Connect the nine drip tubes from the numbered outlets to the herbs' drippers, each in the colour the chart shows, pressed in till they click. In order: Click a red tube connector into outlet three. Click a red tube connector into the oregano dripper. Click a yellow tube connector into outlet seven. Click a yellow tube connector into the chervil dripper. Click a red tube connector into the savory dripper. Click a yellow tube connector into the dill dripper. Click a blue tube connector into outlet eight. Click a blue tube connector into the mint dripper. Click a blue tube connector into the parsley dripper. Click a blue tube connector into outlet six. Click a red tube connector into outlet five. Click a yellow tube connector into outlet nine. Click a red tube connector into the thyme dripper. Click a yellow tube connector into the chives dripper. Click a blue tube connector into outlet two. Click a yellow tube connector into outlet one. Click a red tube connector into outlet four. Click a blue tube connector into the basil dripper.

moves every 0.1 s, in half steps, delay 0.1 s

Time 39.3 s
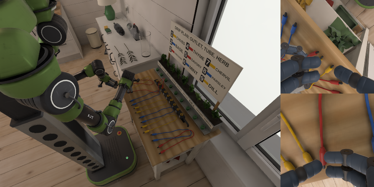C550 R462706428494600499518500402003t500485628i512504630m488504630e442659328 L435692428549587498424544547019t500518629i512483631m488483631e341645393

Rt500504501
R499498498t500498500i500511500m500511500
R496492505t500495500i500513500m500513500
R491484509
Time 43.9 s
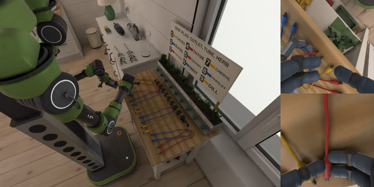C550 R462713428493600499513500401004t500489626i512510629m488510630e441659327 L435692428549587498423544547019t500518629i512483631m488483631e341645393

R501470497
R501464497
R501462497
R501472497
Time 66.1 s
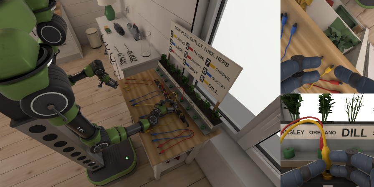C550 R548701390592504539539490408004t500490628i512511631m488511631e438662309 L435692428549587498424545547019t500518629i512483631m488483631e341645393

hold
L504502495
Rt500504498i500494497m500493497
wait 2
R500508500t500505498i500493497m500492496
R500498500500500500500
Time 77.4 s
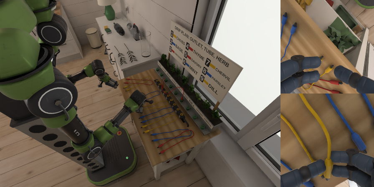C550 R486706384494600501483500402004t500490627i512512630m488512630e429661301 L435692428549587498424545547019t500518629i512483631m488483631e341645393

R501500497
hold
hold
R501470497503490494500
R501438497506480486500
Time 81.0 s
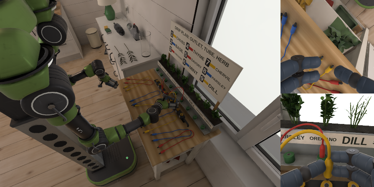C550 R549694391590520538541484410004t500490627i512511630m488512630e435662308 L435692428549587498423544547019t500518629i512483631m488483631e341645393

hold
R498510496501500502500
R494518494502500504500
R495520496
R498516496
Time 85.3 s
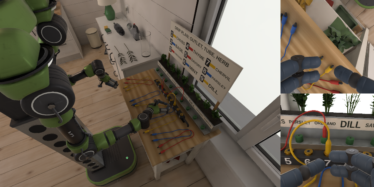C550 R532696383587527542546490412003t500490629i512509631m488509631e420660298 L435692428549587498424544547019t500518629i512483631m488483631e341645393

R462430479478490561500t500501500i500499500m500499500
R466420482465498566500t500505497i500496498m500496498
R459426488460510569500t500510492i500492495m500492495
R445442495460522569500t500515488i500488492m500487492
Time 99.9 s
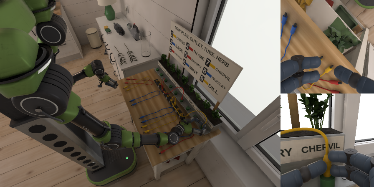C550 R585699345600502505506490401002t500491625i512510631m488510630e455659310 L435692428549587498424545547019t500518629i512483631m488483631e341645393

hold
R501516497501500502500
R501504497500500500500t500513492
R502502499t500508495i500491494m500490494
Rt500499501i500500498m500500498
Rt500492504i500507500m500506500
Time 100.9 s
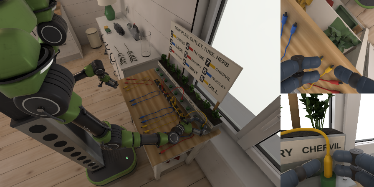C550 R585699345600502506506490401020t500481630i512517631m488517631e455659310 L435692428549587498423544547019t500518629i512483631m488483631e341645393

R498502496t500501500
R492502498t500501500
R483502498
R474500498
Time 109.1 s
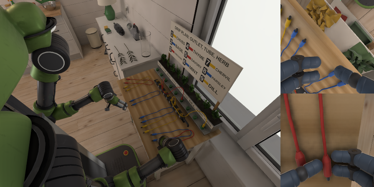C550 R519713311494600497547500412010t500486628i512513630m488512631e455662257 L457693378549587498423544546019t500518629i512483631m488483631e364645339

Rt500499501i500495500m500499499
Ri500498500m500500499
Rt500505497i500496498m500494497
Rt500512492i500492495m500489494
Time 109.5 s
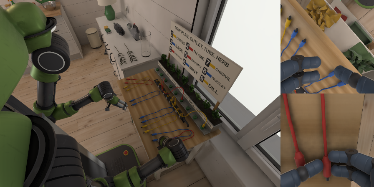C550 R520713311494600497547500412008t500486628i512510630m488512631e455662257 L457692378549587498423544546019t500518629i512483631m488483631e364645339

Rt500517489i500489493m500486492
R497506499i500489493
Rt500514491i500489494
hold
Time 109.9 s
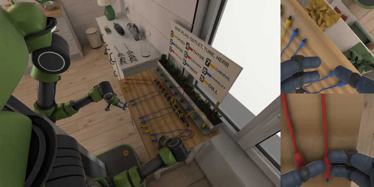C550 R520713311494600497547500412004t500489626i512510629m488510630e455662257 L457692378549587498423544546019t500518629i512483631m488483631e364645339

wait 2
R497500499
R497492499
R497482499
R499472498
R500464500
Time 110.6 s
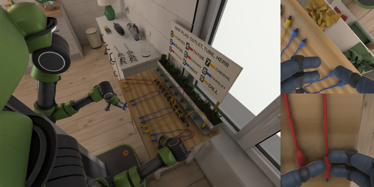C550 R519712310494600497547500412004t500489626i512510629m488510630e455662256 L457692378549587498423544546019t500518629i512483631m488483631e364645339

R500460500
R500464500
hold
hold
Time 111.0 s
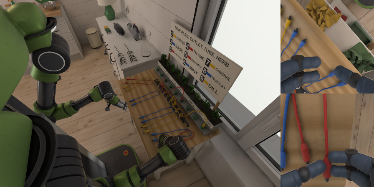C550 R519705310494600497547500412004t500489626i512510629m488510630e456662257 L457692378549587498423544546019t500518629i512483631m488483631e364645339

hold
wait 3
R498496501
hold
hold
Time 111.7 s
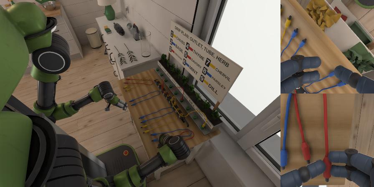C550 R519705311494600497547500412004t500489626i512510629m488510630e456662257 L457692378549587498423544546019t500518629i512483631m488483631e364645339

hold
R498470501504500491500
R498438501509502482500
R500404504515502469500
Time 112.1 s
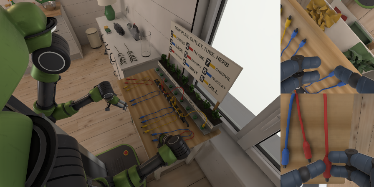C550 R519703311496600498547500412004t500489626i512510629m488510630e455662257 L457692378549587498423544546019t500518629i512483631m488483631e364645339

R507388512521500459500
R524390537522496457500
R544406562521492459500
R566430585516490467500
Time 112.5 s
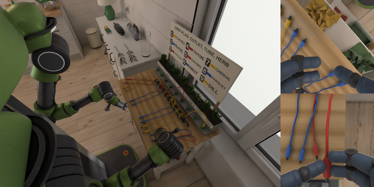C550 R522685315519598509548499412004t500489626i512510629m488510630e450661254 L457692378549587498423544546019t500518629i512483631m488483631e364645339

R577450599514488475500
R583466605512490480500
R587474604510492481500
R591478599508494485500
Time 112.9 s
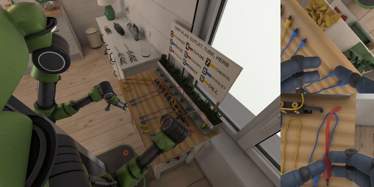C550 R538676334534592519553498415004t500489626i512510629m488510630e465661263 L457692378549587498423544546019t500518629i512483631m488483631e364645339

R598482595506496486500 L499498498
R604486590503500489500
R607492582505502488500
R595498568516500478500
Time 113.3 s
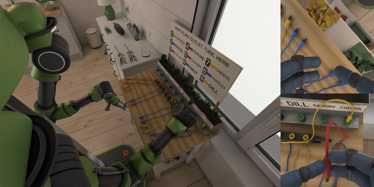C550 R553673348539590521554496416004t500489626i512510629m488510630e476659272 L457692378549587498423544546019t500518629i512483631m488483631e364645339

R577504552530498462500
R564512541537498446500
R559522534541500436500
R555536532538500430500
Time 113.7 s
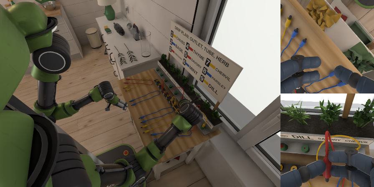C550 R567674358557575535554498416004t500489626i512510629m488510630e480657275 L457692378549587498423544546019t500518629i512483631m488483631e364645339

R548550527535500429500
R533554516533498435500
R518552504534496444500
R507546496532498449500
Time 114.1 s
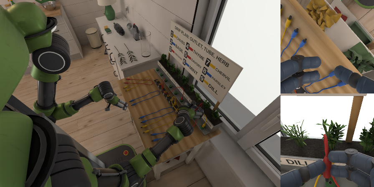C550 R576681364580535549554494416004t500490626i512510629m488510630e472660269 L457692378549587498423544546019t500518629i512483631m488483631e364645339

R503542494528506451500
R502544495520512456500
R503550496511514469500
R504544498504510482500
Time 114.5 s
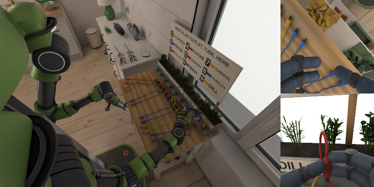C550 R577687364587509549550493414004t500490626i512510629m488510630e471660269 L457692378549587498423544546019t500518629i512483631m488483631e364645339

R504526498
hold
hold
hold
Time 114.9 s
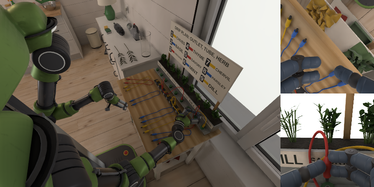C550 R577692364588504546547492412004t500490626i512510629m488510630e473659271 L457692378549587498423544546019t500518629i512483631m488483631e364645339

hold
hold
hold
R498498501
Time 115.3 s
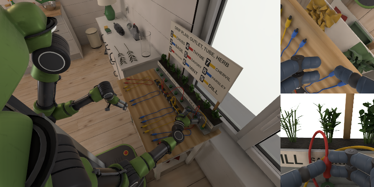C550 R577692363588504547547492412004t500490626i512510629m488510630e473659271 L457692378549587498423544546019t500518629i512483631m488483631e364645339

hold
hold
R497498499
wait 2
R496506497
R494512494498500501500
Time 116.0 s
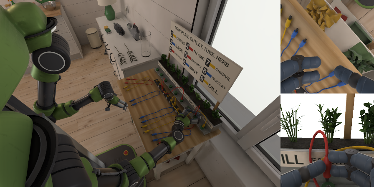C550 R577692364588504547547492412004t500490626i512510629m488510630e473659271 L457692378549587498423544546019t500518629i512483631m488483631e364645339

R497516495
R498512496
R503510501
R504508503
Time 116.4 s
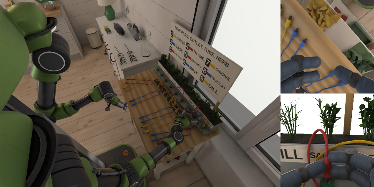C550 R577694363588505547547491412004t500490626i512510629m488510630e473659271 L457692378549587498423544546019t500518629i512483631m488483631e364645339

R503508501
R502508499
R500508500
R499510498
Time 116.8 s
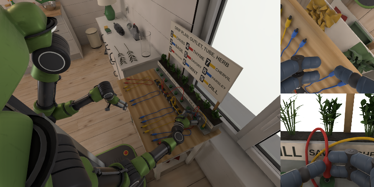C550 R577696363588505547547491412004t500490626i512510629m488510630e474659272 L457692378549587498423544546019t500518629i512483631m488483631e364645339

hold
hold
R499506498500500500500
hold
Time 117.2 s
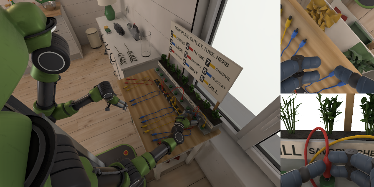C550 R577697363588505547547491412004t500490626i512510629m488510630e475659272 L457692378549587498423544546019t500518629i512483631m488483631e364645339

hold
hold
R496502497
R494502497
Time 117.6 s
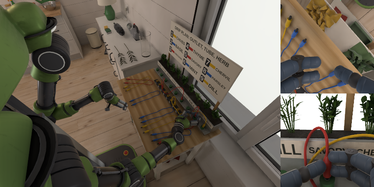C550 R577697364588505547547491412004t500490626i512510630m488510630e475659272 L457692378549587498423544546019t500518629i512483631m488483631e364645339

R493502495
hold
hold
R496502497
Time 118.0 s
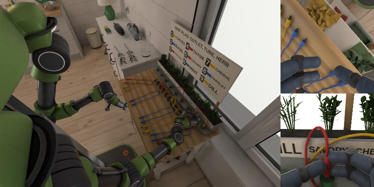C550 R577697363588505547547491412003t500490626i512510629m488510630e474659272 L457692378549587498423544546019t500518629i512483631m488483631e364645339

R496506497
R497512499
R497516499
R499520498
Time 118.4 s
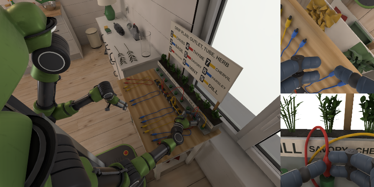C550 R577697363588504547547491412003t500490626i512510630m488510630e474659272 L457692378549587498423544546019t500518629i512483631m488483631e364645339

R498524496
R498528496
hold
hold
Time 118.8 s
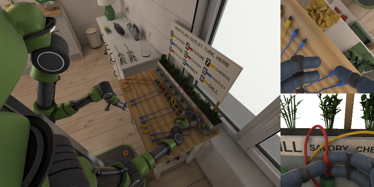C550 R577699363588504547547491412003t500490625i512510630m488510630e476658273 L457692378549587498423544546019t500518629i512483631m488483631e364645339

hold
hold
R496508497
R499500498500500500500t500512493i500487493m500486492
R499498498t500508496i500492495m500491495
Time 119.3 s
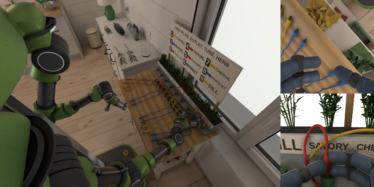C550 R577699363588504547547491412003t500490625i512510630m488510630e476659273 L457692378549587498423544546019t500518629i512483631m488483631e364645339

Rt500499501i500500498m500500498
Rt500492504i500506500m500506500
Rt500491504i500507500m500507500
Rt500492504i500507501m500507501
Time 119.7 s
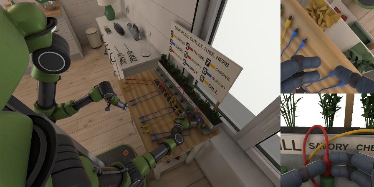C550 R577699363588504547547491412010t500486628i512513630m488513630e475659272 L457692378549587498423544546019t500518629i512483631m488483631e364645339

Rt500497502i500503501m500503501
Rt500499500
R496498497t500501499
R490498494i500499500
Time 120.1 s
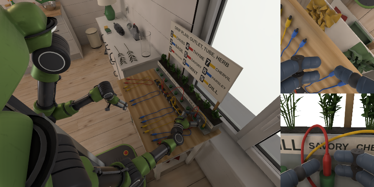C550 R577699363588504547547491412019t500481630i512518631m488517631e475659272 L457692378549587498423544546019t500518629i512483631m488483631e364645339

R482496491
R475494486
R468490483t500504500i500496500m500495500
R465488480t500505500i500495500
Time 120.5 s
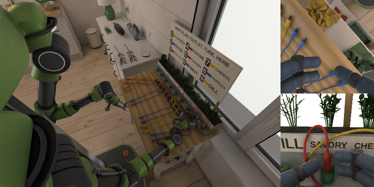C550 R574698362588504547547491412018t500482629i512517631m488517631e473659271 L457692378549587498423544546019t500518629i512483631m488483631e364645339

R465482480t500505500i500495500m500494500
R467478481t500505500i500495500m500494500
R473472483501498502500t500505500i500495500m500494500
R476460485504492507500t500505500i500495500m500494499
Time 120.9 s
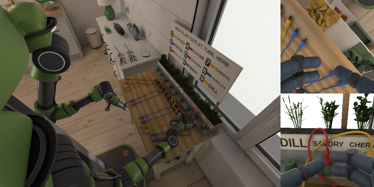C550 R568696359588504547547491412005t500489629i512511631m488510631e466661266 L457692378549587498423544546019t500518629i512483631m488483631e364645339

R476450485503486514500t500505500i500495500m500495499
R464436478498482526500t500502499i500498499m500498499
R448426471491480534500t500507495i500494497m500494497
R429428460480484543500t500512491i500490494m500490494
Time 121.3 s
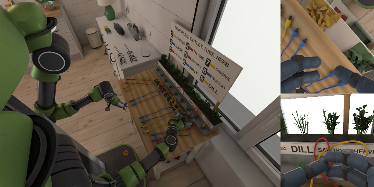C550 R562685356582516555556497417000t500494628i512505630m488505630e458662259 L457692378549587498423544546019t500518629i512483631m488483631e364645339

R415444455467492549500t500515488i500487492m500487492
R404462451457504555500t500510493i500492495m500491495
R400480456450518556500t500506497i500495498m500494498
R394494461453524557500t500501500i500499500m500498500
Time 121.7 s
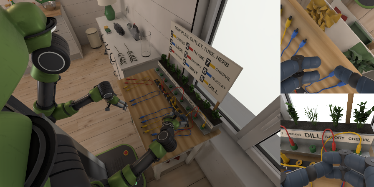C550 R548678349572545552559497419000t500498625i512502628m488501628e452662254 L457692378549587498423544546019t500518629i512483631m488483631e364645339

R386508468465520562500t500497502i500502501m500501501
R376522475477512567500t500497502i500502501m500502501
R369534483481508571500
R368542491479506572500i500501501m500502501
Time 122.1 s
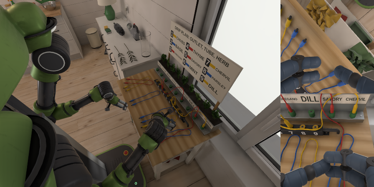C550 R529681343555577533551500414000t500495628i512504630m488503630e450661250 L457692378549587498423544546019t500518629i512483631m488483631e364645339

R368546498472504571500t500494501i500506501m500506501
R374548501467504570500t500488502i500511501m500512501
R382550504462502565500t500487501i500512500m500512500
R400552503462502556500
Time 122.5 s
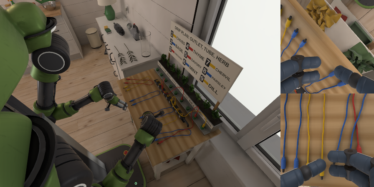C550 R506689342520596517546506411007t500487629i512511631m488511631e452661251 L457692378549587498423544546019t500518629i512483631m488483631e364645339

R427554503465502546500t500496500
R454546502474502532500t500499500i500501500
R478530501t500501500
hold
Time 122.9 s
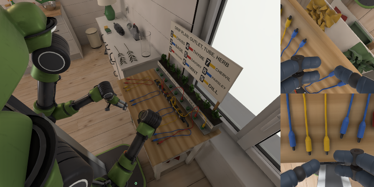C550 R494697342496600498544500410019t500481629i512517631m488517631e457662257 L457692378549587498423544546019t500518629i512483631m488483631e364645339

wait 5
R500500500
hold
hold
R507520501500506500500
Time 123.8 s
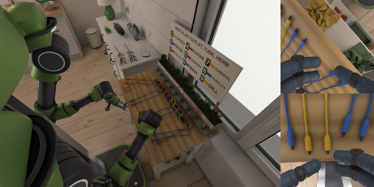C550 R493699342494600497544500410018t500482629i512517631m488517631e457662258 L457692378549587498423544546019t500518629i512483631m488483631e364645339

R513538502500510500500
R515550503500512500500
R513550502500508500500
R508546502500506500500
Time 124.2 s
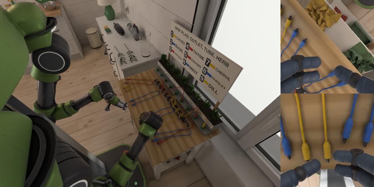C550 R495705343493600497539500408018t500482629i512517631m488517631e457662258 L457692378549587498423544546019t500518629i512483631m488483631e364645339

R504538500
R502530499
R499524498
R498514501
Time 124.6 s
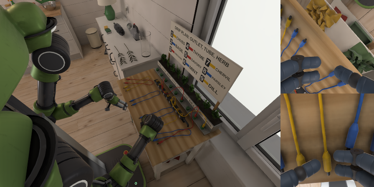C550 R496711343493600497538500407018t500482629i512517631m488517631e457662258 L457692378549587498423544546019t500518629i512483631m488483631e364645339

R497508504
R497504506
R497506506
R497510506i500501501
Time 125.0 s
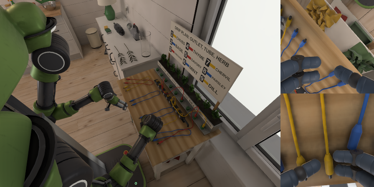C550 R496712344494600497537500407018t500482629i512516630m488517631e457662258 L457692378549587498423544546019t500518629i512483631m488483631e364645339

R497512506
R497512504
Rt500504501i500496501m500495500
R500510500t500504501
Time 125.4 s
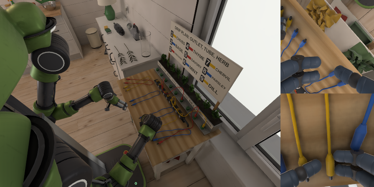C550 R495713345494600497537500407015t500485628i512516630m488516631e457662258 L457692378549587498423544546019t500518629i512483631m488483631e364645339

Rm500495499
Rt500504501i500495500m500494500
Rt500499501i500496501
Rt500502499i500499499m500498499
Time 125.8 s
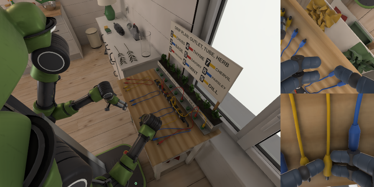C550 R495713345494600497537500407007t500488629i512512631m488512631e457662259 L457692378549587498423544546019t500518629i512483631m488483631e364645339

Rt500509494i500494496m500493495
Rt500515489i500490493m500489492
R501510497t500516488i500489494m500488492
Ri500488494m500487492
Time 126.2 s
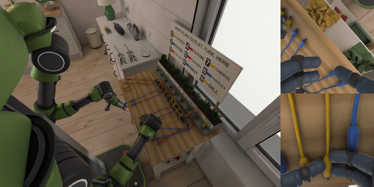C550 R495713345494600497537499407004t500490627i512511629m488510630e457662259 L457692378549587498423544546019t500518629i512483631m488483631e364645339

Rt500514491
hold
R501504497
R501496497
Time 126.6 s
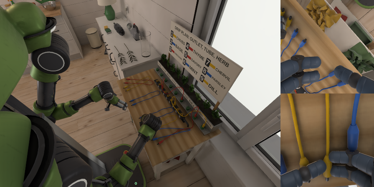C550 R495713345495600497537499407004t500490626i512511629m488511630e457662259 L457692378549587498423544546019t500518629i512483631m488483631e364645339

R501486497
R501476497
R500466500t500512492i500489494m500488493
R500460500t500509495i500492496m500491495
